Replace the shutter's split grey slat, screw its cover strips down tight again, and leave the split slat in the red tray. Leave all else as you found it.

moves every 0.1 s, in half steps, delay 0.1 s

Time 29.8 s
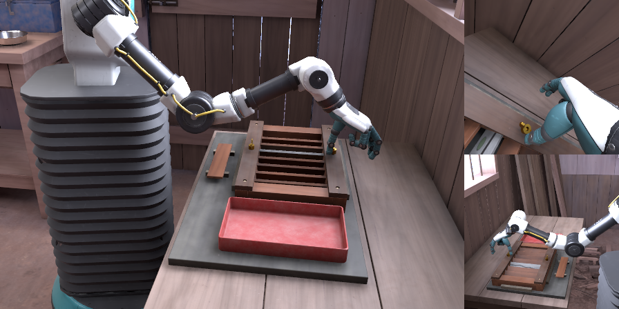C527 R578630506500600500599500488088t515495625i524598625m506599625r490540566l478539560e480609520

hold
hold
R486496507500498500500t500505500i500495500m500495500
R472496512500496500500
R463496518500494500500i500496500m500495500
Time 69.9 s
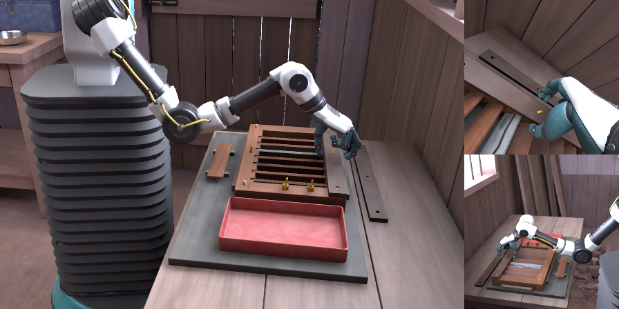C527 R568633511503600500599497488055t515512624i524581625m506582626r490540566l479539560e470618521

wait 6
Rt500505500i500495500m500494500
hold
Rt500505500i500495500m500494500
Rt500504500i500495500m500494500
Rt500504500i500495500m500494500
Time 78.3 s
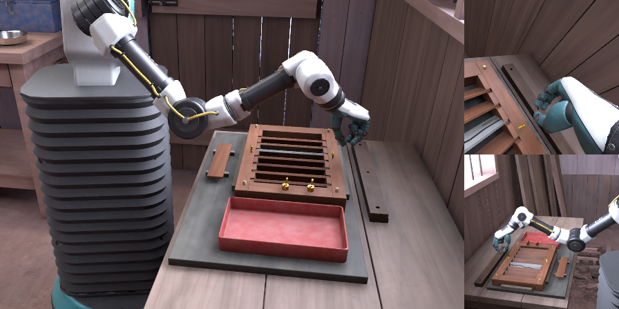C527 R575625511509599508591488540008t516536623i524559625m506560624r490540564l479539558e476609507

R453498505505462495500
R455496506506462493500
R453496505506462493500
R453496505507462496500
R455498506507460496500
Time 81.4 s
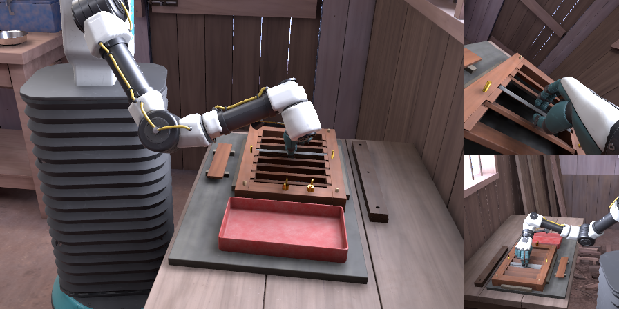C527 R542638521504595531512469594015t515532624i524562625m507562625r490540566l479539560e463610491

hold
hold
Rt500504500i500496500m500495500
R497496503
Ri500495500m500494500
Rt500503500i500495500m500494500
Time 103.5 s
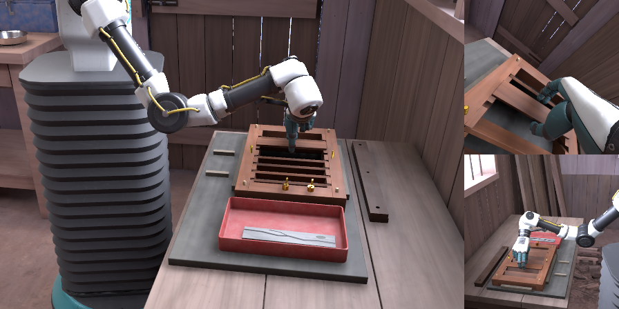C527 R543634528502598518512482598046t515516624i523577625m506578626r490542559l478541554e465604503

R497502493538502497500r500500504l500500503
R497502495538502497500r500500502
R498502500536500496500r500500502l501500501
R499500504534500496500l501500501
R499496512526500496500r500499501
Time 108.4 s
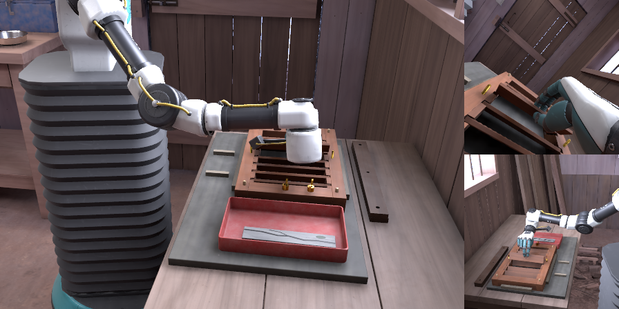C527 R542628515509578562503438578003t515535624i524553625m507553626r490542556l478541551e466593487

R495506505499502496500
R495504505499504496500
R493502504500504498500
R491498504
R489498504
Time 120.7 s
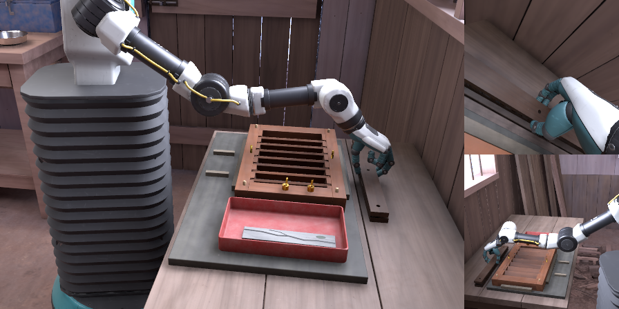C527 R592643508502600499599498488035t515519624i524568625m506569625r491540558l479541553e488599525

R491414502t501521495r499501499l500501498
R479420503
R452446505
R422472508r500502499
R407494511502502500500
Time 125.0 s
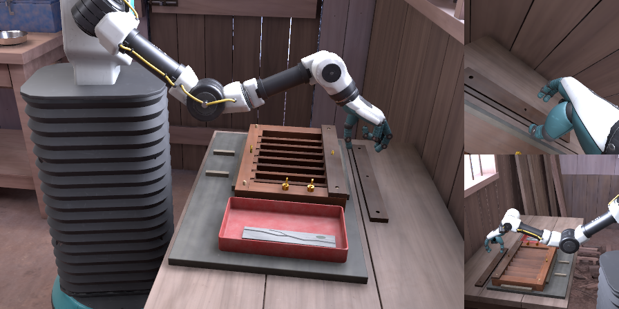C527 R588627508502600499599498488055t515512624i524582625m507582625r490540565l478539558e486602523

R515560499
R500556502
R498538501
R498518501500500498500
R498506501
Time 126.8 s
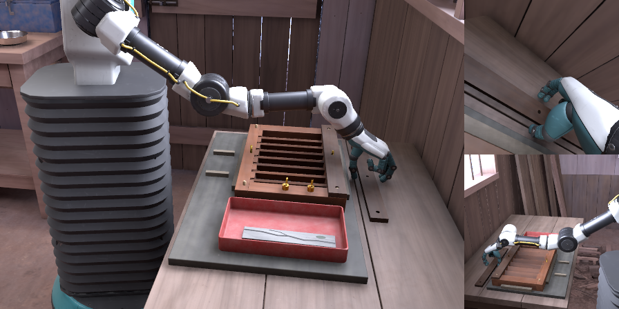C527 R592648508503600500599497489056t514511624i524582625m507582625r490540566l478539559e488599525

hold
Rt501501500
Rt500505500i500495500m500495500
hold
Rt500505500i500495500m500495500
Rt500505500i500495500m500495500
Ri500495500m500495500
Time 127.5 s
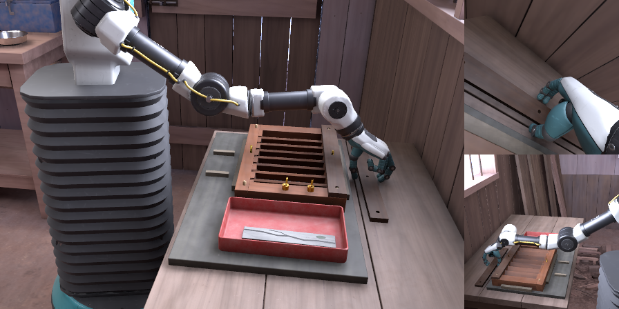C527 R592648508502600500599498489048t515513624i524576625m507576625r490540566l478539559e488599525

Rt501500500i500496500m500495500
Rt500499500i500496500m500495500
Ri500496500m500495500
Ri500496500m499500500
Ri500496500m500501500
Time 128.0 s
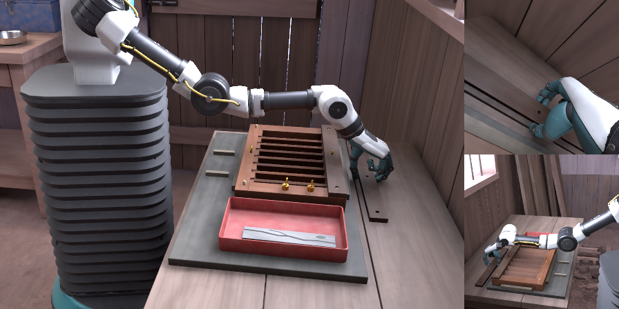C527 R592648508502600500599498489041t515513624i524570625m507569625r490540566l478539559e488599525

Ri500496500m500502500
Ri500495500
Rt501509499i499498499m500496499
Rt501517498i499495499m500492498r500500497l501500498
Rt502524496i498492498m500490497
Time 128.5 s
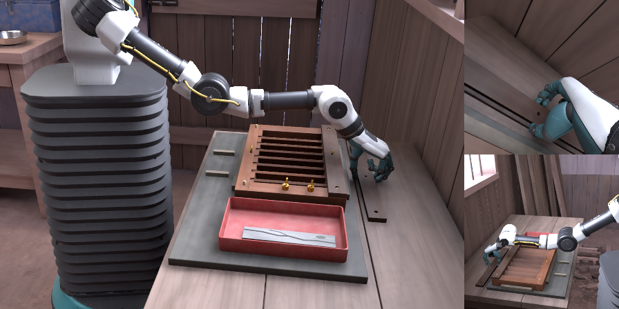C527 R592648508502600500599498489039t515513624i524566625m506570625r490540566l478539559e488599525

Rt502521496i499491497r500500497l501500497
Rt502522496i498488497m499491497r500500497
Rm499490497r500500497l500500498
Rr500500497l500500498
Rm500491497r500500497l500500498
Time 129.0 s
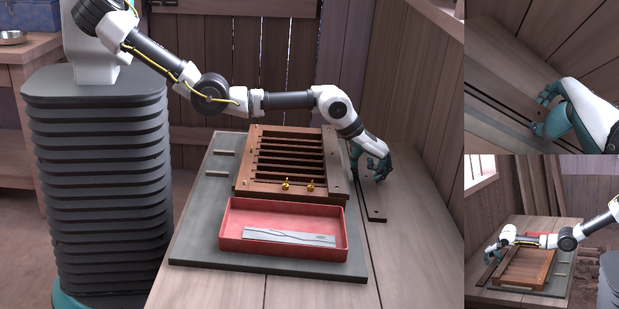C527 R592648508502600500599498489035t515516624i523566626m506566625r490540561l479539555e488599525

R498490501
R498472501r500501498l500501498
R498444501
R498420501
R489410502t501522496r499501498l500501499
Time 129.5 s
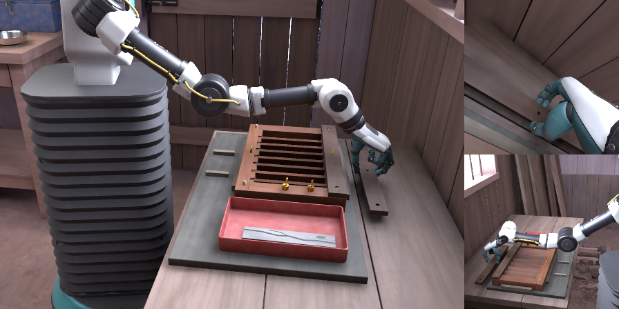C527 R592642508503600500599497489035t515516624i523566626m507566625r490541558l479540552e488600525

R477406503
R453424507
R426450509r500502499l500501499
R403476512
R388490513
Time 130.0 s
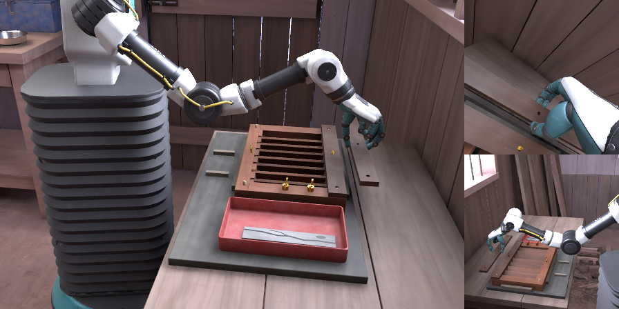C527 R581625509503600500599497489035t514516624i523566626m507566625r490543556l478542551e484604523

R384496514500502500500
R382500513
R381500515
R381500515
R384500514
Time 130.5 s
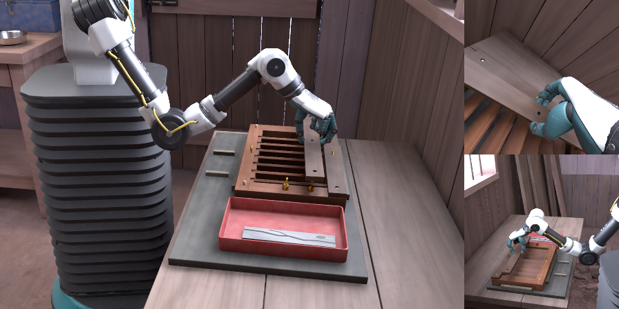C527 R552624513504600499599496488035t514516624i523566626m507566625r490543556l478542551e463621520

R382504513
R384504514
R388504514
R402502514
R427502512
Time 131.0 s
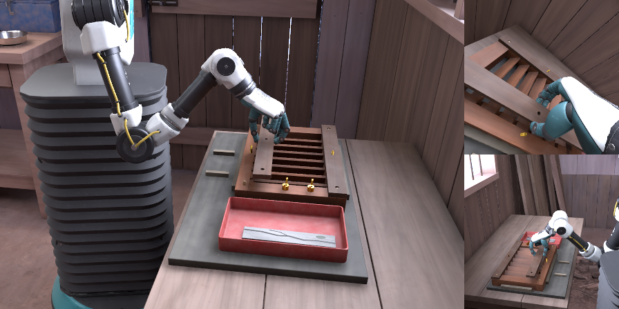C527 R524626516504600499599496488035t514516624i523566626m507566625r490543556l478542551e441630518

R453500507
hold
R495498503
R500498502500500502500
hold
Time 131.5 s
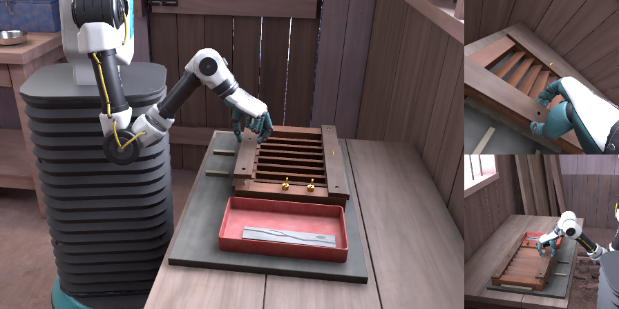C527 R516626517503600500599497488035t514516624i523566626m507566625r490543556l478542551e432632519

hold
hold
R501498504500502500500
R505502505501502502500
R505504505
R503506503
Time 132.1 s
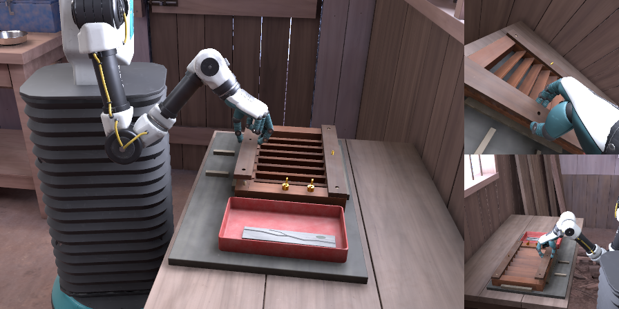C527 R516627517502600500599498487035t514516624i523566626m507566625r490543556l478542551e433632520

R500508502
R500508502
R498508501
R500508502
R500508502
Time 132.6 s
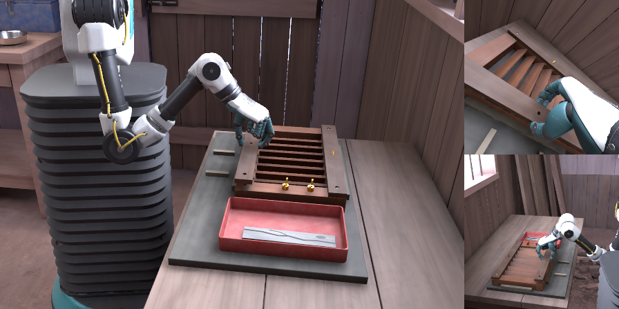C527 R517630517502600500599498487035t514517624i523566626m507566625r490543556l478542551e431632520

R499508504
R497508503
R498508501
R498508501
R498508501
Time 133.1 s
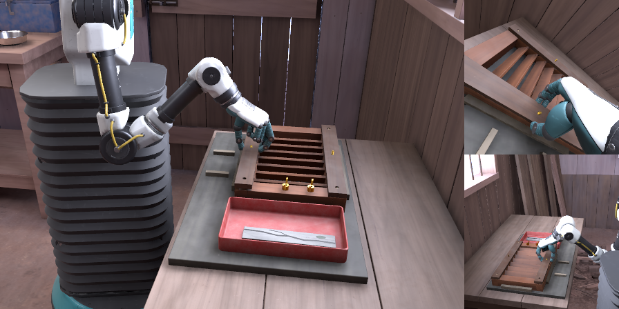C527 R517633517502600500599498487035t514517624i523566626m507566625r490543556l478542551e429633520

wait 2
Rt502519497i500490497m499492497
Rt501508499i500496499m500497499
R499496504t500499500i500501500m500501500
R499492504t500497500i499503500m500503500
R500480502t500495500i499504500m500504500
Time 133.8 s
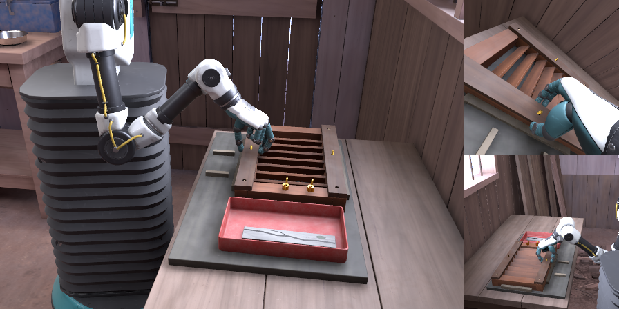C527 R517633517502600500599498487038t514515624i524568626m506568625r490543556l478542551e428633520

R503466497t500493500i500513500m500512500r500498504l501498502
R516460475t500497500i500511500m500510500l500499502
R534464451t501502500i500507500r500498507l500499504
R548476427t501504500i500501499r500500504l500499503
R554490418r500500504l501498504
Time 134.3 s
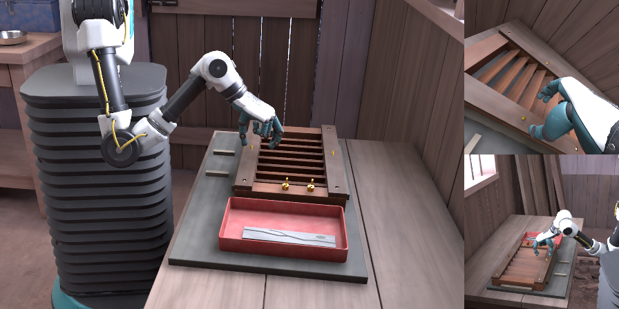C527 R521626510502600500599498487054t515511624i523580626m506579625r490541561l478541554e434629507

R560496413t500502500l501498503
R562498414500500500500r500500502l501499503
R562498412500500500500r500500502
R562498412
R560500413500500500500r500499501l500501501
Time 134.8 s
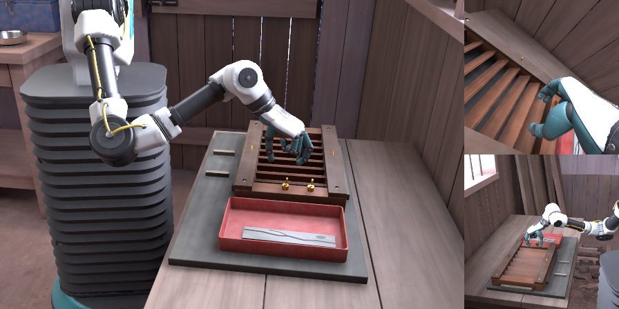C527 R536626488500600500599500487051t515514624i523579625m506580625r490541565l479539559e439610476

R554500420
R541500440l500500501
R526498461
R512498482
hold
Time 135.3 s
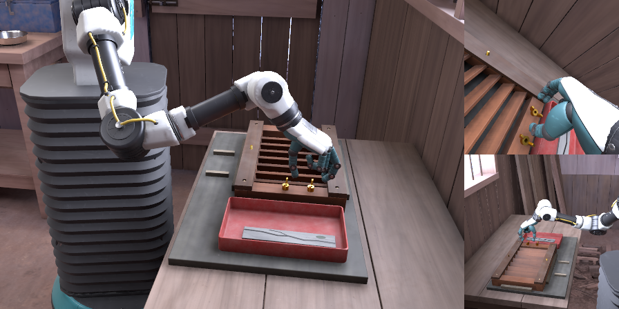C527 R547627471500600501599500487051t515514624i523579625m506580625r490540566l479539560e446604472

hold
R498496501
hold
R498498501500504500500t500511500i500490500m500489500
R500502502500510500500t500512500i500489500m500488500
R500506502500518500500t500501500i500499500m500499500
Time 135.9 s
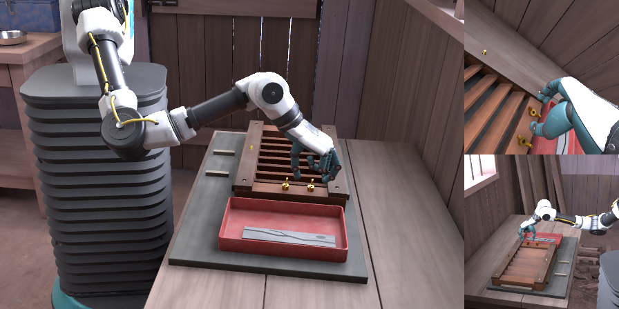C527 R548627471500600500599500485040t515519625i523574625m506574625r490540566l479539560e447604473

R500508502498524500500t501507499i500497500m500497499r500500499l500500499
R500512502498522500500t500501499i500499500r499500500
R500516502500514500500t501510498i500494499m500493499r500500499l500501499
R498518501500506500500t501514496i499493498m500492498r500500497l501500497
R498516501t500499500i500501500m500501500r500500501l500500501
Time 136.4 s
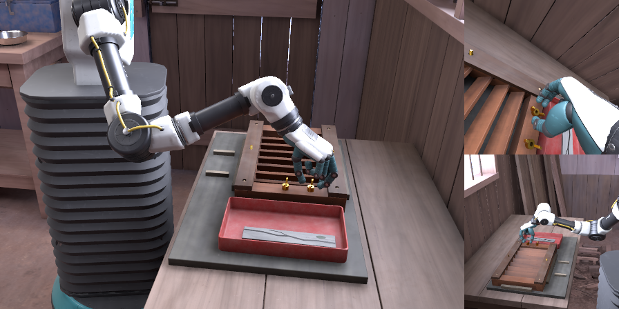C527 R548631471500600500596500470024t516529623i523568625m506567624r490540565l478539559e448609478

R498510501t500502500i500498500m500499500r500501500l501500500
R498504501t499494502i501503501m500502501r500500502l500500502
Rt500504500i500498500m500497500r500500499l500500499
Rt499496501i500501501m500502501r500500501l500500501
Ri500500501
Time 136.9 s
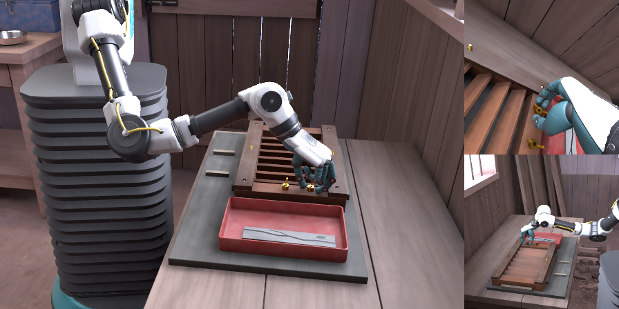C527 R548634471500600500595500470020t516531623i523567625m506565624r490540565l479539559e447610479

Rt500501501i500497501m500497501
Rt500503501i500495500
Rt500504500i500494499m500495500
Rt500504500i500494500m500495500
Rt500505500i500495500m500495500
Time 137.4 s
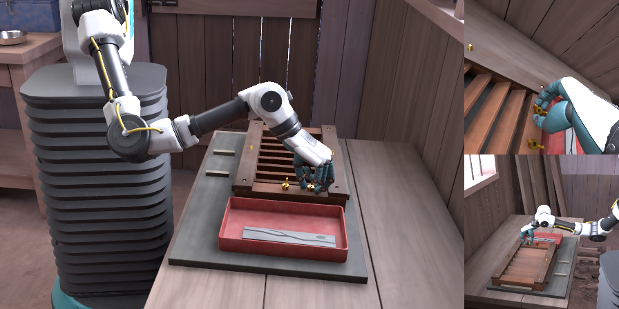C527 R548634471500600500595500470015t515532624i524562625m506562625r490540566l479539560e447610479

Ri500495500m500495500
Rt500502500i500494500m500494500
Rt500503499i500498499m500498499
Rt500508498i499498499m500498498r500500499l500500499
Rt501513496i499497498m499497497r500500497l501500497
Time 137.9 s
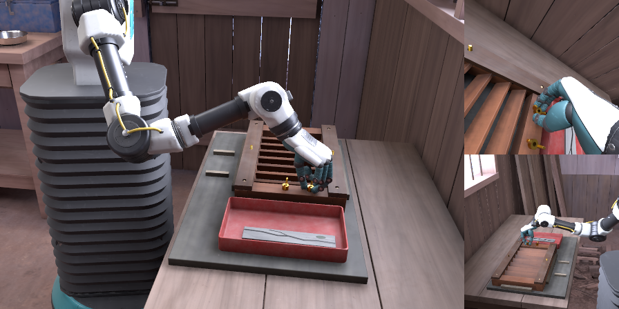C527 R548633471500600500595500470009t515533625i524557626m507557626r490540566l479539560e447610479

Rt501513495i499495498m499495497
Rt501512496i499494498m499494498r500500497l501500497
Ri499493498m500494498r500500497
Rt500507498i499494498m500496498r500500497l500500498
R500494502m500496498r500500497l500500498
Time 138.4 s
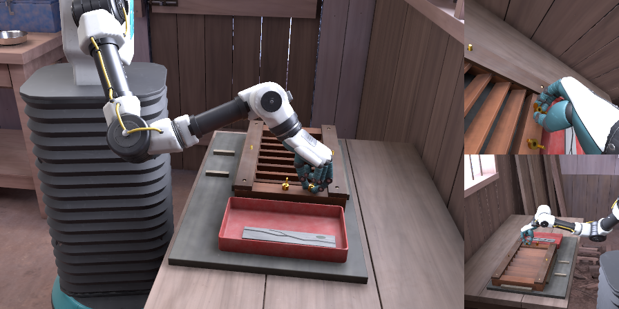C527 R548634471500600500595500470007t516536624i524558626m506557625r490540562l479539556e447610479

R500480502i499495498r500500497l500501498
R497466505m500497499l500501498
R483458521500498500500
R468464540500496500500r500501498l500501498
R456474557500494500500
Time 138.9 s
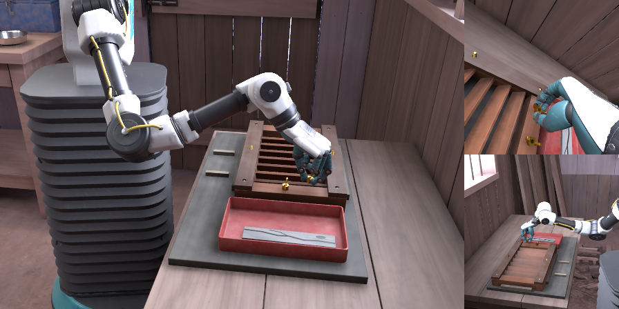C527 R546628473500600500596500471007t515535624i524557625m506557625r490540558l479540553e448609478

R449488568500492500500
R446496573500492500500t500509498r499502499l500501500
R445498575500492500500t500510497i498495498m500495498l500501500
R446496573500490500500t501511497i498494498
R446496573500490502500
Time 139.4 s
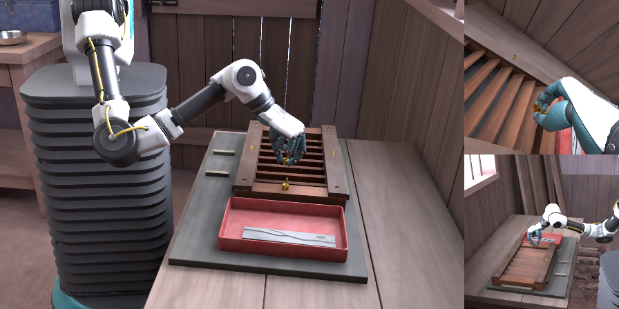C527 R532626492501600499598499478007t515535624i523558625m506557625r490542556l478542551e438614480

R446498573500492502500
R448498574502492500500t500511496i499493498
R448496572502492500500
R451496569500492502500
R460498556500494502500t500510497i499494498r500501499
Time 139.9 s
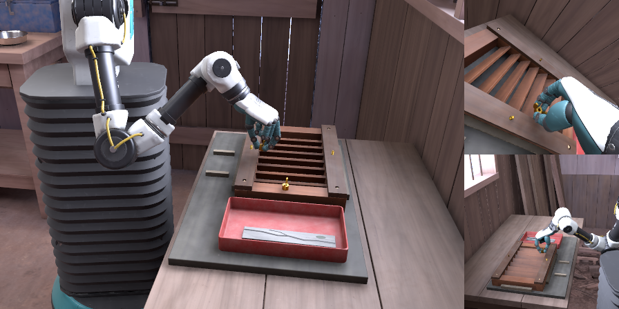C527 R520626508501600500599499484007t515536624i524557625m506557625r490543556l478542551e434624495

R472498541500496500500t501511497i499493498
R485498521t500509497i499494498
R494498509500498502500t500508498i499495499m500497499
Ri499495498
hold
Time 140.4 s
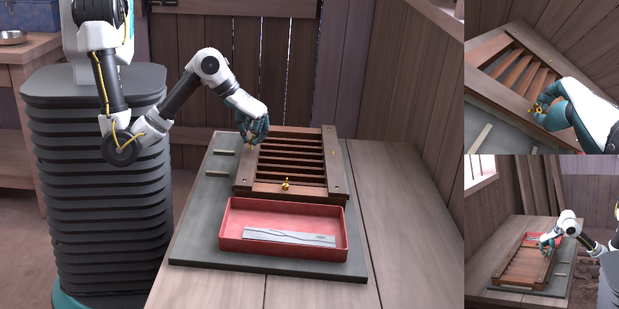C527 R515626515500600500599500487007t515535624i524557626m506557625r490543556l478542551e432631513

Rm500496498
hold
hold
R501498504
hold
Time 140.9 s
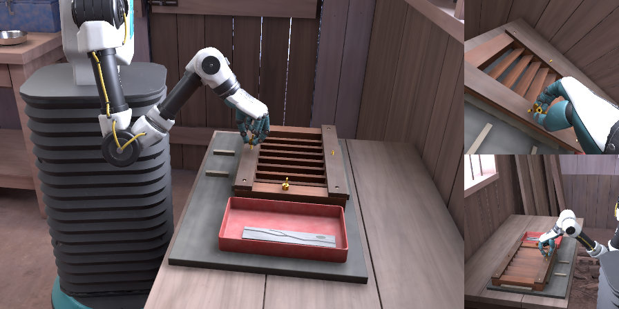C527 R515626515500600500599500487007t515535625i524557625m507557625r490543556l478542551e433631513

hold
hold
R499496506
R498498510
R499498514
R499500512
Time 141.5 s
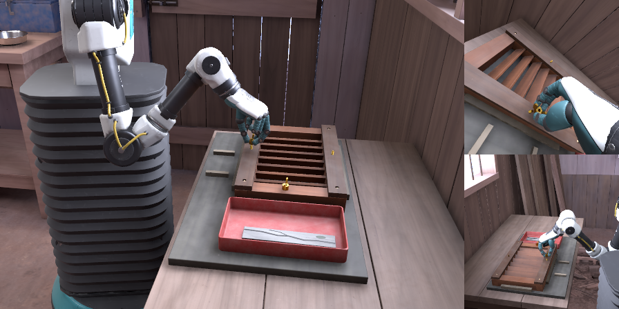C527 R515626516500600500599500488007t515535625i524557625m507557625r490543556l478542551e433631515

R500504510
R499508506t502509498
R497508503
R498508501
R500508502
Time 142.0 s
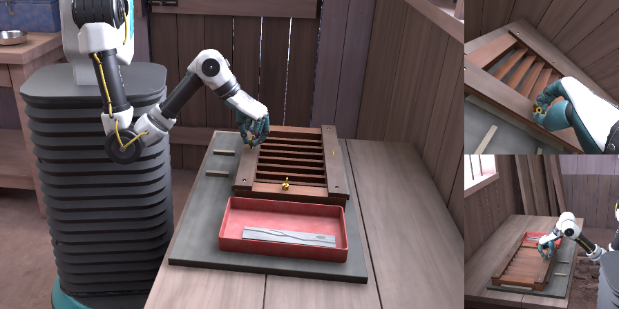C527 R515628517500600500599500487007t516535625i524557625m507557625r490543556l478542551e432632520

R500508502
hold
Rt500510497
Rt500511496i498495498
Rt501511496
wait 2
R500496502
hold
Rt501506498i500497499m500498499
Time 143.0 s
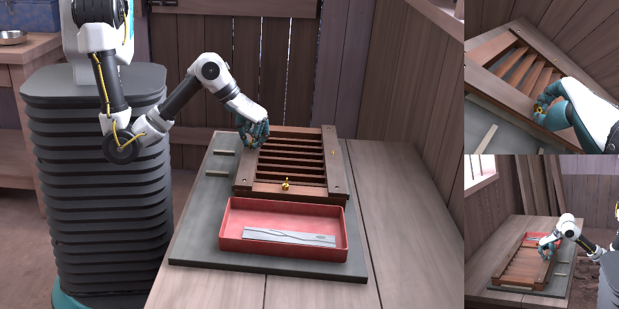C527 R515630517500600500599500488007t515535624i524557625m507557625r490543556l478542551e431632519

R501498502t500501500i500499500m500499500
R503498503t500498500i500502500m500502500
R505496503t500496500i500504500m500504500
R512498503t500492500i500510500m500511500r500499502l500499501
R518498500t500479499i500518500m500521500r500498504l501498503
R523498499t501466497i500525501m500527500r500497505l501498506
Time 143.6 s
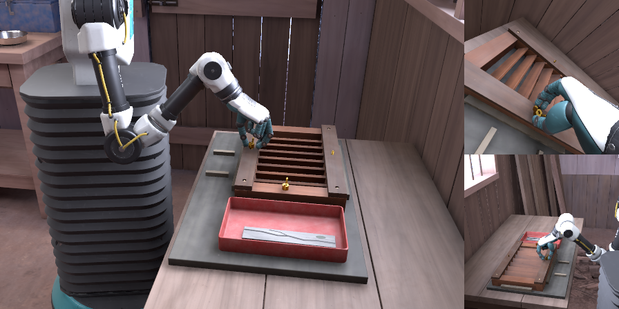C527 R517630517500600500599500487023t515527625i524565625m507565625r490542557l478541552e432632520

R527496498t501466498i500530500m500529500r500499505l500499504
R525496500500500498500t500482500r500500504
R520498501t499496500i500511499r500501503l500500502
R512498501t499503501r500500502
R506498501r500500502
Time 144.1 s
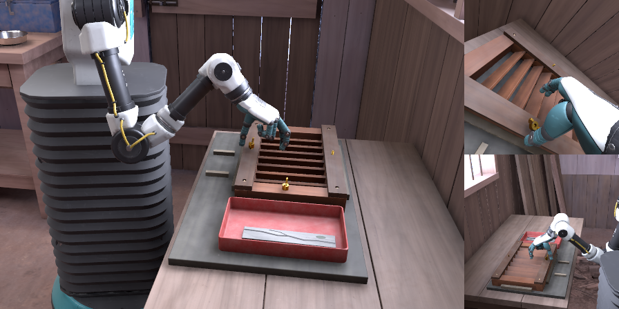C527 R523630516500600500599500487089t515494624i524598625m507598625r490541564l478540558e437631519

Rl501500501
Rr500499501
R498496501r500499501
Rl500499501
R501496504
R506496508
R511498513
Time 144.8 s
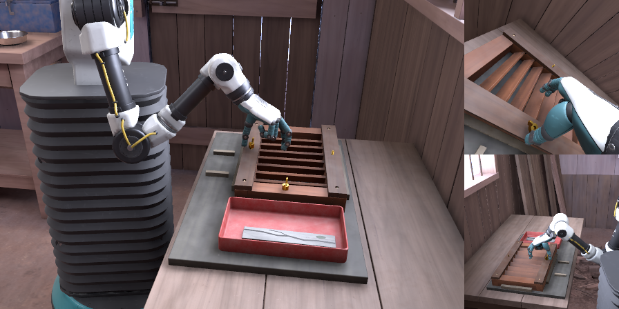C527 R524630517500600500599500487088t515495625i524598625m507598625r490540566l478539560e438631519

R514498518
R519498515
R524496510
R527496498
R525496490
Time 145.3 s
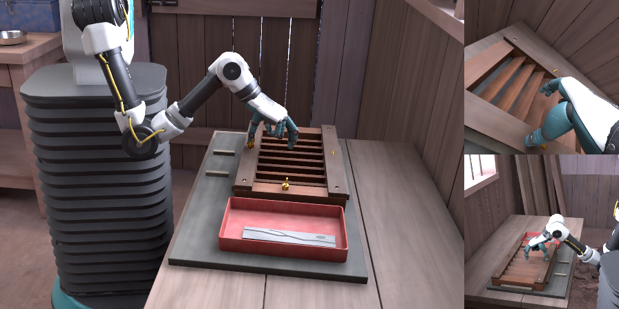C527 R529630519500600500599500488091t515492624i524598625m507598625r490540566l478539560e442631525

R517496479
R508498475t498505501
R499498471
R488498472t492505500
R476498480
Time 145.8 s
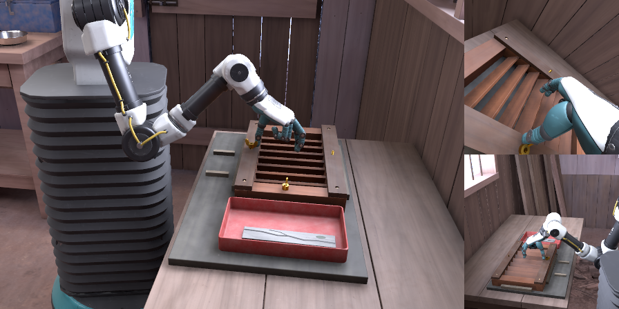C527 R532630514500600500599500487088t521495625i524598625m507598625r490540566l478539560e445629517

R470498489t492500499
R467496502t494497499
R468496513t495495499
R476496523t498494499
R487498530t500493499
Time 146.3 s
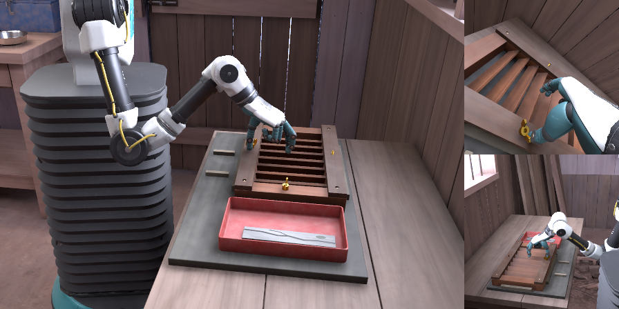C527 R526630513500600500599500487084t510499624i524598625m507598625r490540566l478539560e438629511

R499498531t503494499
R509498531t504494499
R519496523t506496500
R525496516t508499501
R528496503t508502501
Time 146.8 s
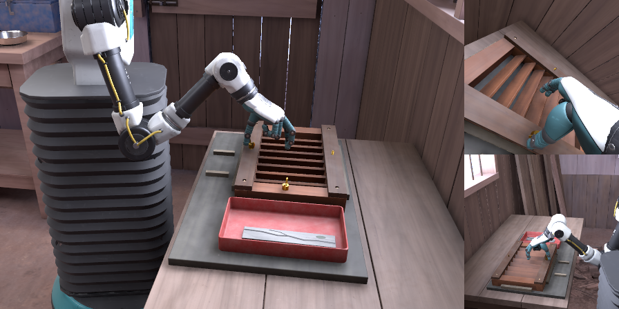C527 R527630519500600500599500488094t510490623i524598625m507598625r490540566l478539560e441631524

R529496492t507505502
R523496483t504507502
R514496477t501508502
R501498471t499508502
R490498473t496507501
